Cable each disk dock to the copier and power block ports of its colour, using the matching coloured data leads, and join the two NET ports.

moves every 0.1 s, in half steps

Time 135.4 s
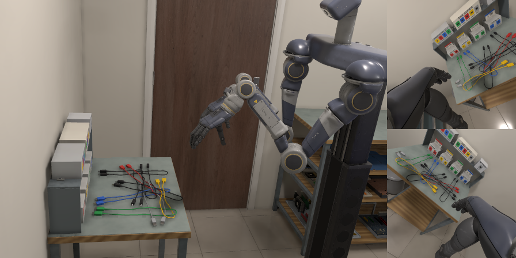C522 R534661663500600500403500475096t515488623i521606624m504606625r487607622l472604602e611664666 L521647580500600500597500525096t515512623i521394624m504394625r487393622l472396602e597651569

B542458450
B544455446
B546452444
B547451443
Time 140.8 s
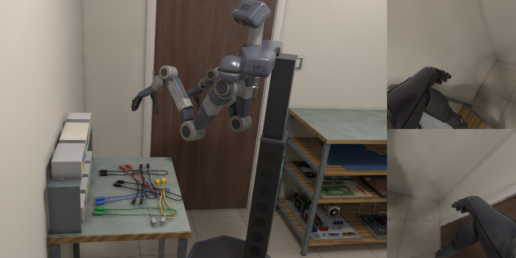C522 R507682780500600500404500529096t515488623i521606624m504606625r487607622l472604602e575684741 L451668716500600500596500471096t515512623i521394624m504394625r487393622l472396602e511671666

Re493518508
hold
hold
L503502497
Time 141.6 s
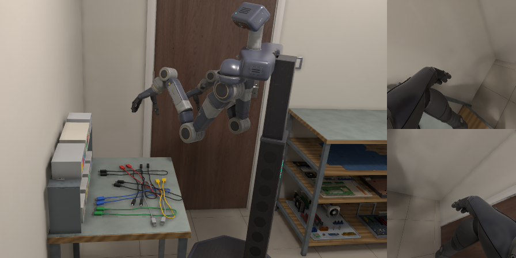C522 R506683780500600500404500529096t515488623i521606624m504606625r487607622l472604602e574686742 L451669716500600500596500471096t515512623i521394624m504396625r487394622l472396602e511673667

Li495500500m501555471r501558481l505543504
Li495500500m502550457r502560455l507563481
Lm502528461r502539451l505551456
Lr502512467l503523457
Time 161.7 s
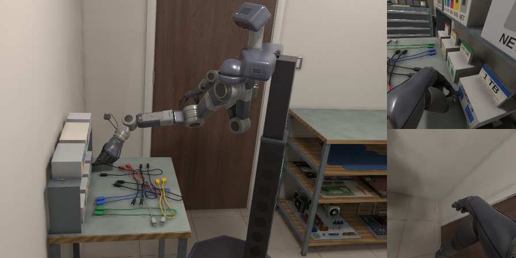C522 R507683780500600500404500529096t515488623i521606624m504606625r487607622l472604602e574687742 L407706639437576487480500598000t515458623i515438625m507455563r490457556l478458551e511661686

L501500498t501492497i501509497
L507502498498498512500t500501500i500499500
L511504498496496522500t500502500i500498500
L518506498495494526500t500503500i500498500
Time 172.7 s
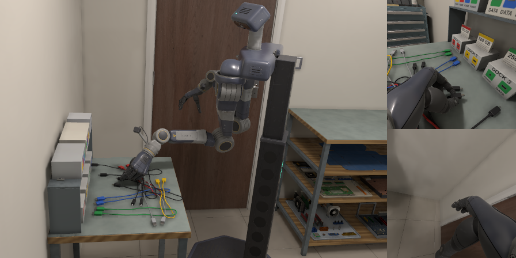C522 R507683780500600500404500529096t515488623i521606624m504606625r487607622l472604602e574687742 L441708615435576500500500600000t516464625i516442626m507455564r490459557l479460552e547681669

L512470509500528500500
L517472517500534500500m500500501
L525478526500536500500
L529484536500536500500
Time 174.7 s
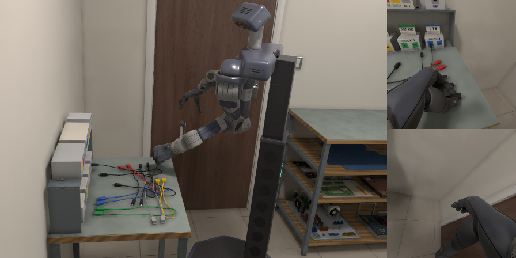C522 R507683780500600500404500529096t515488623i521606624m504606625r487607622l472604602e574686742 L475707660487579560598501521000t515464625i516441626m507455565r490458557l478459552e557664692

L505530508500522500500
L503526503
L502520501
L503516499
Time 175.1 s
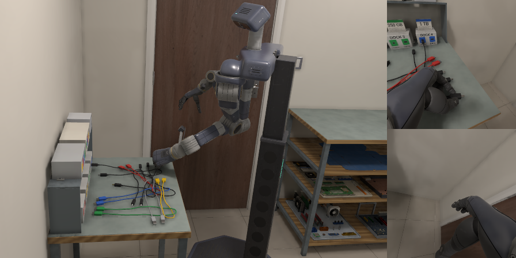C522 R507683780500600500404500529096t515488623i521606624m504606625r487607622l472604602e574687742 L476712661491579561599501514001t515464625i516441626m507455565r490458557l478459552e556667689

L503510499e492498504
hold
L500502500t501489497i502510497
Lt501488497i502512496m500500499
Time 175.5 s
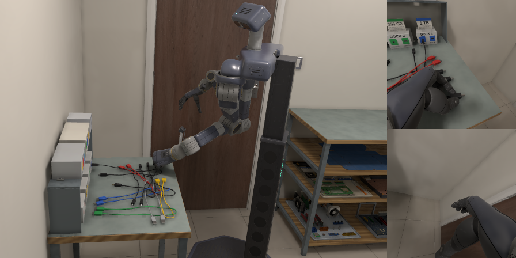C522 R507683780500600500404500529096t515488623i521606624m504606625r487607622l472604602e574687742 L476713661491579561599501514001t516464625i516441626m507455565r490458557l478459552e555667690

Lt501486496i502513496r499499499l500499499
Lt501493498i501507498r500500499
Lt500500499i499500500m500500501r500501500l500501500
Lt500502500i500498500m500500501r500500501l500501501
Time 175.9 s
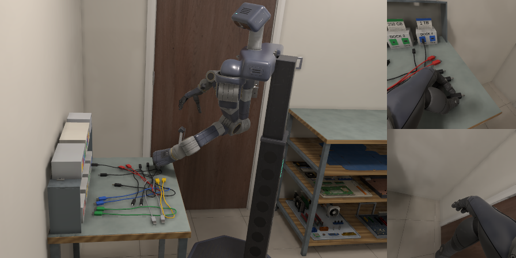C522 R507683780500600500404500529096t515488623i521606624m504606625r487607622l472604602e574687742 L476713661491579561599501514001t516464625i516441626m507455564r490458557l478458551e555667689

Lt500503500i500497500
Lt500504500i500496500
Lt500509500i499492500m500500502r500500502l501500502
Lt499510500i499492499l500500503
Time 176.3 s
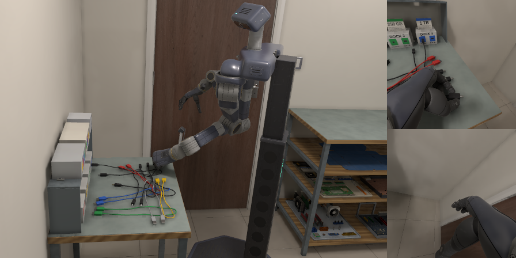C522 R507683780500600500404500529096t515488623i521606624m504606625r487607622l472604602e574687742 L475713661491579561599501514008t517469624i516437626m507455566r490458559l478459553e555667689

Lt498510500i499491499m500502505r500503504l500500503
Lt498507500r500502504l500500503
Lm499499504r500500503
L503492499t498497500i500503500m499500504r500500504l501502504
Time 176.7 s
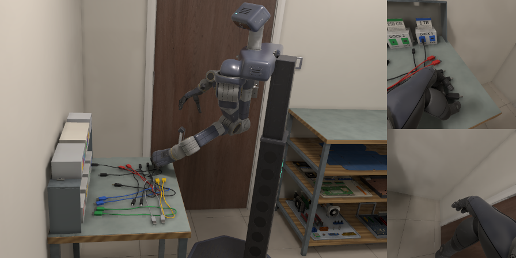C522 R507683780500600500404500529096t515488623i521606624m504606625r487607622l472604602e574687742 L475713661491579561599501514016t516474624i515430625m506456571r490459563l478459557e555667690

L503478499t499490499i501509499m500500501r500500501l501501501
L506456500496500499500t501483496i502515497m500500497r500500497l501500498
L510434502488500498500m500500497r500500497l501499497
L511422504482500498500t500508502i499495502m500500502r500500502l500500502
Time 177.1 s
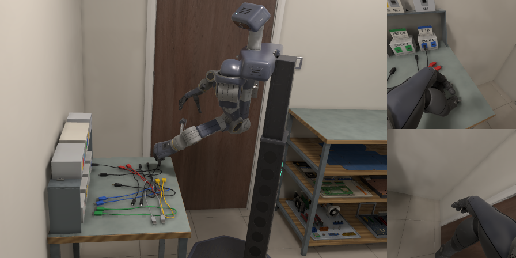C522 R507683780500600500404500529096t515488623i521606624m504606625r487607622l472604602e574687742 L477702662492583555599500514000t516460621i517443622m506456569r490459562l479460556e557665692

L514418507477500498500m500500502r500500502l500501503
L515428506477500498500t499512503m500500502r500500502e528486504
L511444504478500496500m500500502r500500502e525494496
L506464502482500498500l500500501
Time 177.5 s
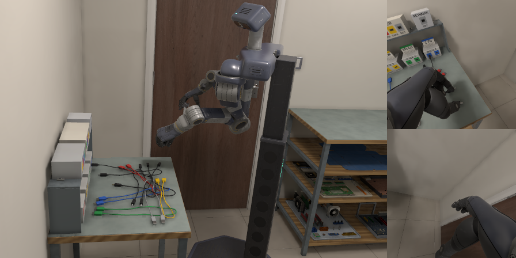C522 R507683780500600500404500529096t515488623i521606624m504606625r487607622l472604602e574687742 L479689662493591542599501514013t515473625i515433626m506456572r490460565l479461559e563662693

L503484499m500500502
hold
hold
L500502487t500498500i500503500
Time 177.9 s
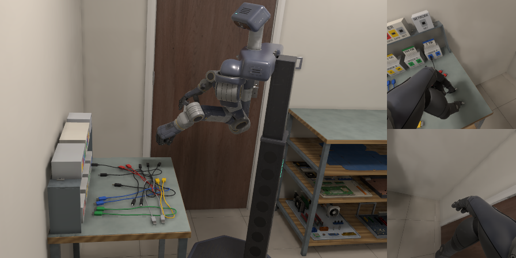C522 R507683780500600500404500529096t515488623i521606624m504606625r487607622l472604602e574687742 L479687662494592538599501514013t515473624i515433626m506457574r490460566l478461560e564661693

L498502476500498500500i500502500
L495502466502488501500t500499500
L491502460506476500500
L485504454506468500500
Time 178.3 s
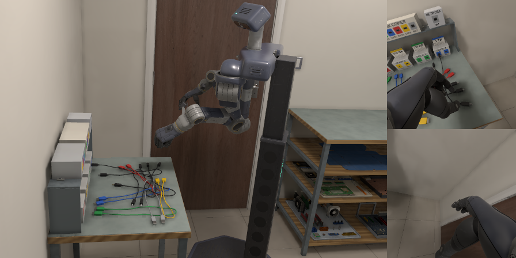C522 R507683780500600500404500529096t515488623i521606624m504606625r487607622l472604602e574687742 L477687654489591540596500527011t515471624i515435626m506457574r490460566l478461560e559663693

L481506448506464502500
L476506442505464504500
L473506439505464504500
L473506439506462502500
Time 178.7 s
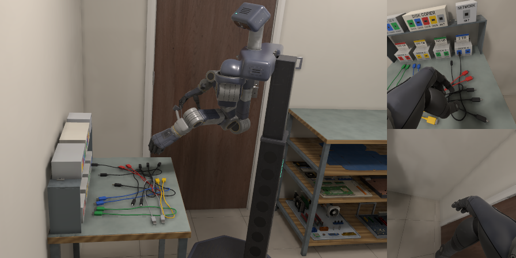C522 R507683780500600500404500529096t515488623i521606624m504606625r487607622l472604602e574687742 L472689643477589539587501549011t515472624i515435626m506457574r490460566l478461560e551663695

L473506439505462504500e464502500
L473506439505462504500e465502498
L475506440503464503500e460500500
L475506440502464505500
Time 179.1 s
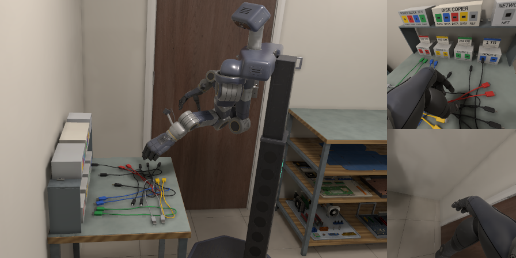C522 R507683780500600500404500529096t515488623i521606624m504606625r487607622l472604602e575686742 L465690630465587534569500572011t515472624i515435626m506457574r490460566l478461560e541663694

L473506441504462506500
L473506441504462506500
L473506441502464505500
L473506441502464505500
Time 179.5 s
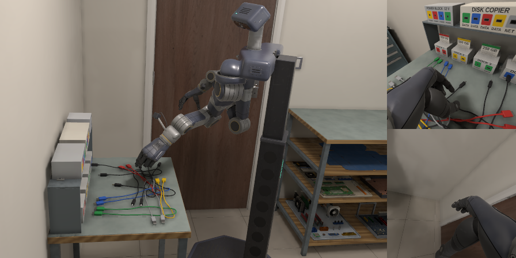C522 R507683780500600500404500529096t515488623i521606624m504606625r487607622l472604602e574687742 L458692616453585525546500589011t515472624i515435626m506457574r490460566l478461560e530661694

L472506443502462507500
L472506443500462506500
L474506444500462504500
L474508444500462504500
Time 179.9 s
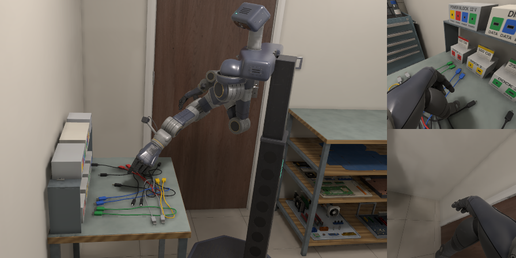C522 R507683780500600500404500529096t515488623i521606624m504606625r487607622l472604602e574687742 L450693601444582509515500599011t515472624i515435626m506457574r490460566l478461560e516655695

L471510445500462506500
L469514446500464506500
L470516448500464506500
L472522455500462506500
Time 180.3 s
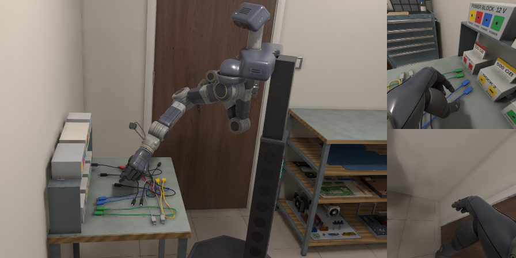C522 R507683780500600500404500529096t515488623i521606624m504606625r487607622l472604602e575687742 L443697589440579492487500599011t515472624i515435626m506457574r490460566l478461560e499642691

L473528464498462506500
L476528478498464506500
L474522490497468508500e405340382
L474516495496476505500e444404403
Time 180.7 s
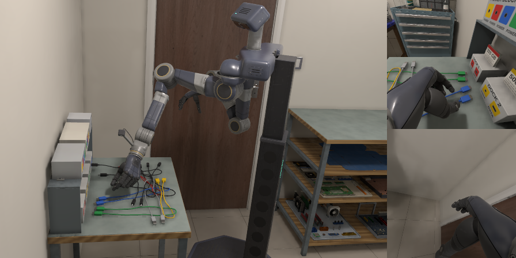C522 R506683780500600500404500529096t515488623i521606624m504606625r487607622l472604602e575687742 L436703584440576476462499592011t515472624i515435626m506457574r490460566l478461560e478612674

L488514493497484501500
L499510497
hold
hold
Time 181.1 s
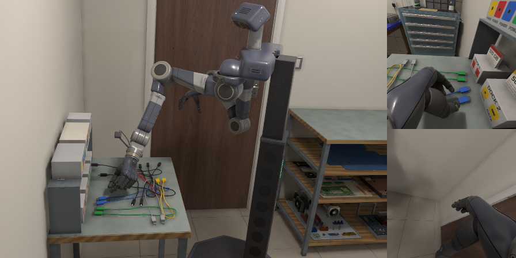C522 R507683780500600500404500529096t515488623i521606624m504606625r487607622l472604602e575687742 L435704584441576472457500590011t515472624i515435626m506457574r490460566l478461560e475608667

hold
hold
hold
L490506492
L477514487500502500500e491518478
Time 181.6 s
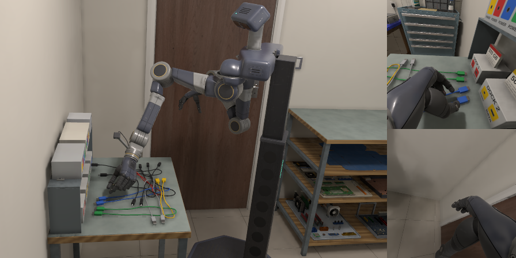C522 R507683780500600500404500529096t515488623i521606624m504606625r487607622l472604602e575687742 L433706583441576472457500591011t515472624i515435626m506457574r490460566l478461560e474609666

Re494502504 L475526487e495532485
L481532489500502500500e497542490
L489530494e499534491
Re503496499 L498522499e501526496
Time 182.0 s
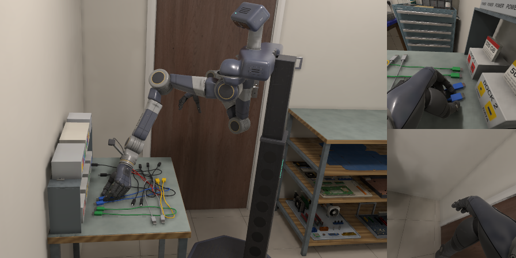C522 R506683780500600500404500529096t515488623i521606624m504606625r487607622l472604602e575686742 L429712581441576473459500591011t515472624i515435626m506457574r490460566l478461560e473616663

L502512501e501512498
Le500506500
hold
Lt499500500
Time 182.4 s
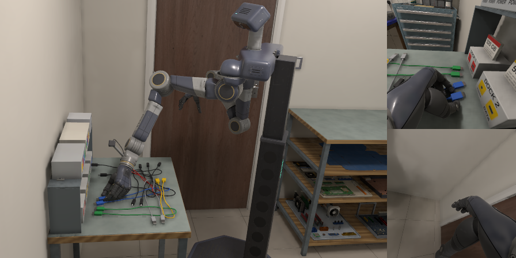C522 R507683780500600500404500529096t515488623i521606624m504606625r487607622l472604602e574687742 L429713581441576473459500591011t516472624i515435626m506457574r490460566l478461560e474618664

Lt499496500i500506500
Lt499495500
Li500507500
Lt500495500i501509499
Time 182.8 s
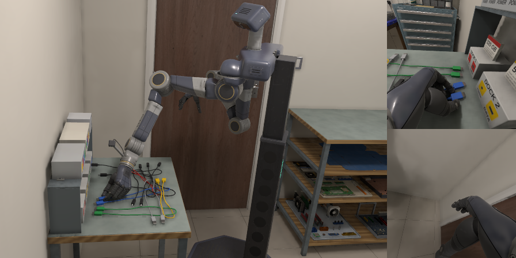C522 R507683780500600500404500529096t515488623i521606624m504606625r487607622l472604602e574687742 L430713581441576473458500591006t515468625i515438627m506457574r490460566l478461560e474618664

Lt500499500
Lt500495498i501508497r500500499l500500499
Lt500490497i502511496m500500497r500500497l501500497
Lt500488496i502512495
Lt500489497i502511496m500500497r500500497
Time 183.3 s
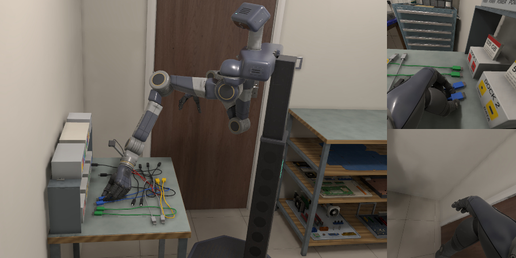C522 R507683780500600500404500529096t515488623i521606624m504606625r487607622l472604602e574687742 L430713581441576473459500591004t516468624i516441626m506456573r490460564l479461558e474618664

L500500500m500500497r500500497l501500497
Lm500500497
Lm500500497r500500497
Lm500500497r500500497l500500498
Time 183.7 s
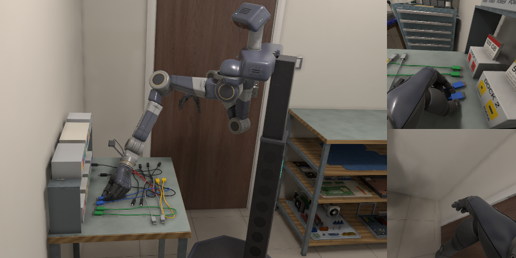C522 R507683780500600500404500529096t515488623i521606624m504606625r487607622l472604602e574687742 L429713581441576473459500591004t516467624i516440626m507456568r491460560l479461555e474618664

L502500501t501487496i502514495m500500497l500500498
L511498504t501481493i503520492m500500497r499499498l500499498
L522494510t501482494i503519493m500500497r499499498
L533482521t500488496i502513496m500500497l500499499
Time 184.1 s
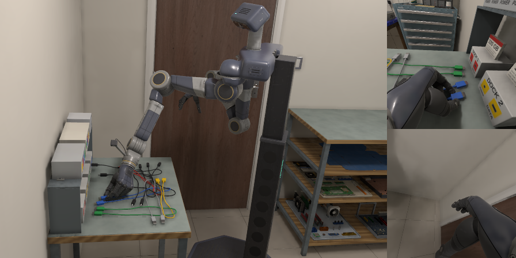C522 R506683780500600500404500529096t515488623i521606624m504606625r487607622l472604602e574687742 L432712582441576473459500591004t516467624i516441626m507456565r490459558l479460552e475618666

L540470530t500490497i502511497m500499498r500499498l500499499
L535454543500502500500
L529446553m500499499r500499499l500499499
L518454566500504500500t501489497i502513496r500498499
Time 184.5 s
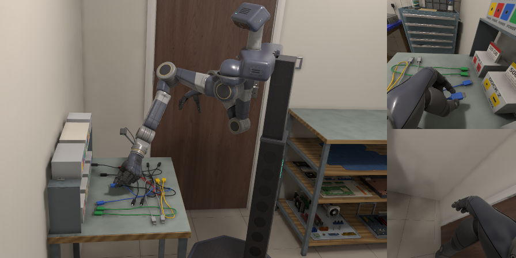C522 R507683780500600500404500529096t515488623i521606624m504606625r487607622l472604602e574687742 L439702593441576474460500592005t515467624i516440626m507455563r490458556l478459551e480611679

L506468577500504500500t501487496i502515495
L495482583500504500500t502485495i502517494
L490492586500506500500t502487496i502514495
L485498586t502489497i502512496e533488538
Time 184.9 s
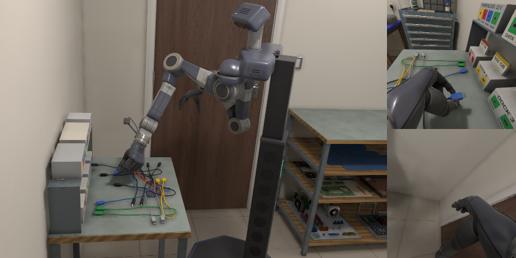C522 R507683780500600500404500529096t515488623i521606624m504606625r487607622l472604602e574687742 L438699612440576476464500593004t515467624i516441626m507455563r490457556l478458551e487602687

L485500586500504500500t501490497i502511496e539504544
L485502586500506500500e540508542
L485502586500506500500e542514541
L483502586502504501500e545518540
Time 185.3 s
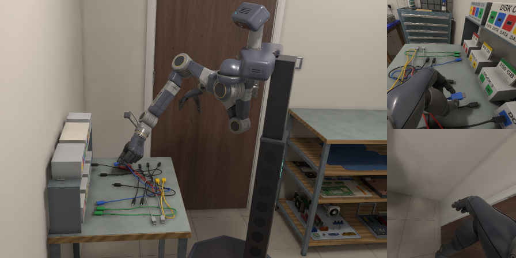C522 R507683780500600500404500529096t515488623i521606624m504606625r487607622l472604602e575686742 L435699629439576478467500594005t515468624i516441626m507455563r490457556l478458551e496604697

L483500586502504501500e543520535
L478502583500506500500e538524529
L470508576500506500500e528536521
Re497500501 L452514555t503490498e505548504
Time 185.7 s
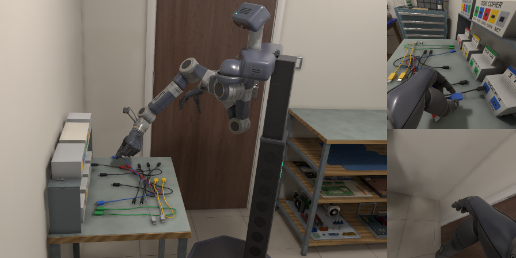C522 R507683780500600500404500529096t515488623i521606624m504606625r487607622l472604602e575687742 L428701650438576481470500595005t514467624i516440626m507455563r490457556l478458551e505610704

L436520530502502501500e481554487
L432522505502502501500e468554476
L437518492t504490497i501511497e460544468
L451510488e462528469
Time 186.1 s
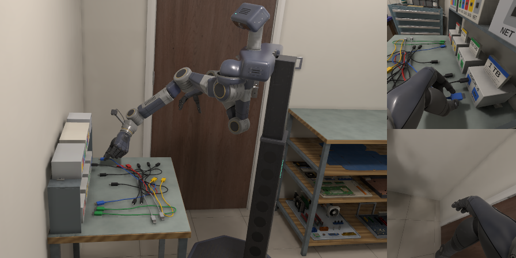C522 R506683780500600500404500529096t515488623i521606624m504606625r487607622l472604602e574687742 L413705651438576482471500596004t515467624i515440626m507455563r490457556l478458551e499621699

L467504492e473514475
L484500496e484508486
Le494502493
hold
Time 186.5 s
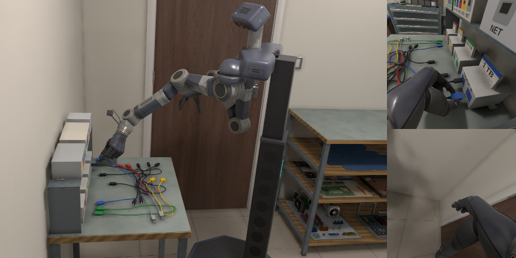C522 R507683780500600500404500529096t515488623i521606624m504606625r487607622l472604602e575686742 L410706650438576482471499596004t515466624i515439626m507455562r490457556l478458551e496622696

hold
L501500498
hold
L498498499
L492500499499496502500t503492498
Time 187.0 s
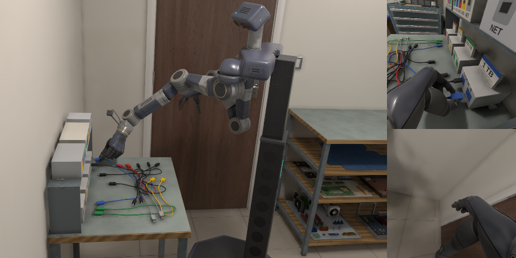C522 R507683780500600500404500529096t515488623i521606624m504606625r487607622l472604602e575686742 L410706650438576482471499596004t515466624i515439626m507455562r490457556l478458551e496622696

L488502498497494501500e490520486
L490502498500496500500e493524491
L494500498
L496498499
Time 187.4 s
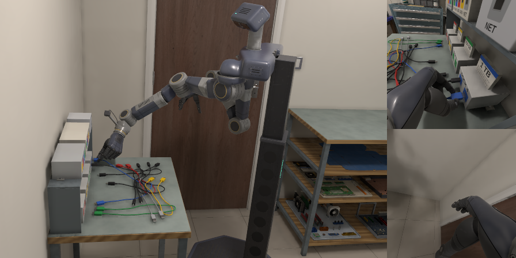C522 R507683780500600500404500529096t515488623i521606624m504606625r487607622l472604602e574687742 L408706650438576479468500595004t516467624i515440626m507455562r490457556l478458551e495626694

L496496499t502490497i502513496
Lt503488496i503515495
L496500499500500500500t503486496i503517494
L494500500t503485495i503519493
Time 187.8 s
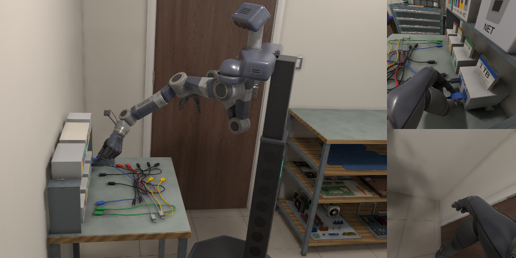C522 R507683780500600500404500529096t515488623i521606624m504606625r487607622l472604602e574687742 L407706650438576479468500595004t515466624i516440626m507455562r490457556l478458551e494626694

Lt504483494i503520492
L494498500i503521492
Li504521492
hold
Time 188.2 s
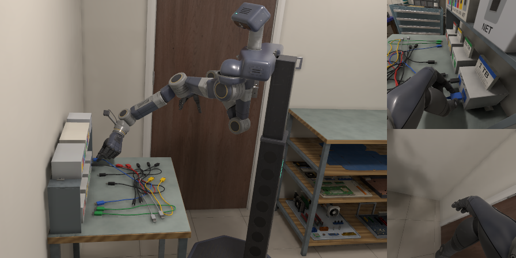C522 R507683780500600500404500529096t515488623i521606624m504606625r487607622l472604602e574687742 L407706650439576479468500595003t515466624i515440626m507455562r490457556l478458551e494626693

hold
L494500500t504480493i503524490
L492500499t505479492i503526489
L489500500t505478492i502527488
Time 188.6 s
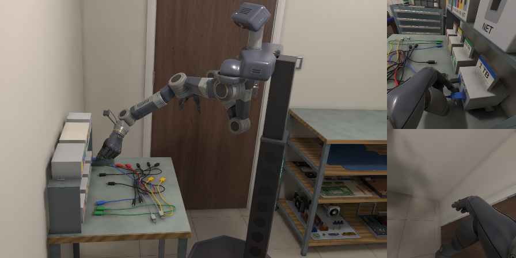C522 R507683780500600500404500529096t515488623i521606624m504606625r487607622l472604602e574687742 L407706650439576479468500595003t515465624i519440627m507455562r490457556l478458551e493626693

L489500500
L489500500i504526489
L489500500t507478492
hold
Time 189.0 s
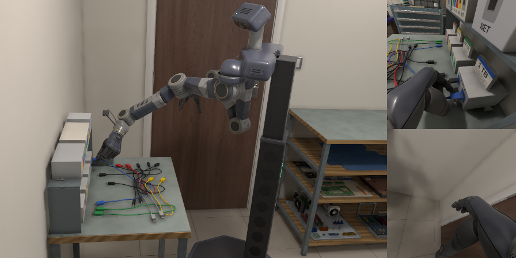C522 R507683780500600500404500529096t515488623i521606624m504606625r487607622l472604602e574687742 L406706650439576479468500595003t514465624i515440626m507455562r490457556l478458551e493626693

L490500498
hold
hold
Lt508475490i506529487
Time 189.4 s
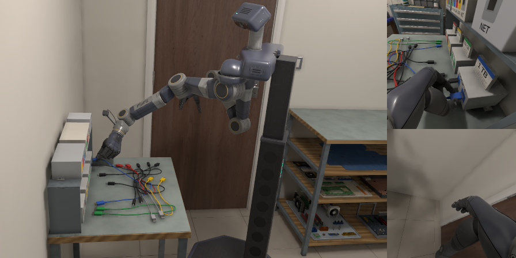C522 R507683780500600500404500529096t515488623i521606624m504606625r487607622l472604602e574687742 L406706650439576479468500595003t514465624i515440626m507455562r490457556l478458551e493626692

L489504500t508474489i506530486
Lt508473488i506531485
L489504500
L487500500
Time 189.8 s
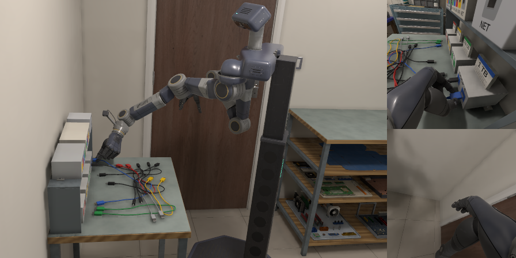C522 R507683780500600500404500529096t515488623i521606624m504606625r487607622l472604602e574687742 L406707650439576479468500595002t514465623i516440626m507455562r490457556l478458551e493627692

L488498498t508474489
L488496498
L487496500
hold
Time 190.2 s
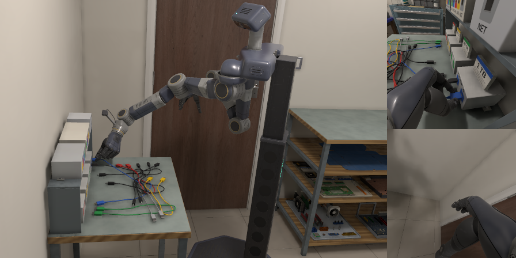C522 R507683780500600500404500529096t515488623i521606624m504606625r487607622l472604602e574687742 L405706650439576479468500595002t515465624i516440626m507455562r490457556l478458551e492627692

L490502498
hold
hold
hold
L496500499t504486495i502517494
